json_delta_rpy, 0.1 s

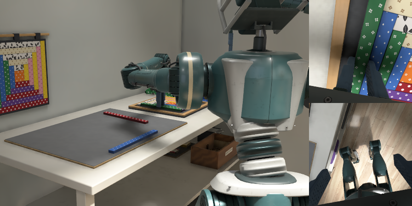R 349 -47 312, 0 0 -100, 0 -100 0, 110. L 583 276 32, 0 0 -100, 83 -56 -1, 21. Base. Camera -1075 347 419, 97 -2 -22, -2 -100 1

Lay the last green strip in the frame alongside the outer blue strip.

{"left": {"position": {"x": 0.7, "y": -0.4, "z": -0.3}, "grip": 0.14}}
